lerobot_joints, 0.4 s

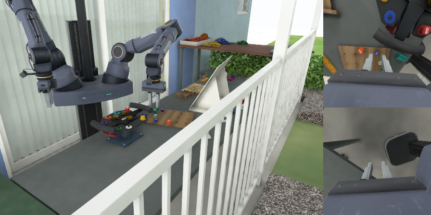R joints -13 12 -22 130 -25 38 117, 321 -261 158, 0 0 -100, -96 28 0, 27. L joints 37 51 55 103 -68 69 1, 468 210 117, 0 0 -100, -72 -69 0, 25. Torso joints 536. Base. Camera 1524 -305 597, -81 43 -39, 47 88 0
{"right_j1.pos": -12.6, "right_j2.pos": 12.2, "right_j3.pos": -21.7, "right_j4.pos": 129.9, "right_j5.pos": -25.0, "right_j6.pos": 38.4, "right_j7.pos": 117.4, "right_grip.pos": 24, "left_j1.pos": 37.4, "left_j2.pos": 51.2, "left_j3.pos": 54.7, "left_j4.pos": 102.6, "left_j5.pos": -67.7, "left_j6.pos": 68.5, "left_j7.pos": 1.3, "left_grip.pos": 23, "t1.pos": 535.8, "forward.pos": 0.0, "left.pos": 0.0, "turn_left.pos": 0.0}

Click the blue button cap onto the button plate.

{"right_j1.pos": -12.6, "right_j2.pos": 12.4, "right_j3.pos": -21.7, "right_j4.pos": 130.0, "right_j5.pos": -25.0, "right_j6.pos": 38.1, "right_j7.pos": 117.5, "right_grip.pos": 24, "left_j1.pos": 41.0, "left_j2.pos": 54.7, "left_j3.pos": 50.2, "left_j4.pos": 106.3, "left_j5.pos": -74.4, "left_j6.pos": 62.4, "left_j7.pos": 3.1, "left_grip.pos": 23, "t1.pos": 537.1, "forward.pos": 0.0, "left.pos": 0.0, "turn_left.pos": 0.0}
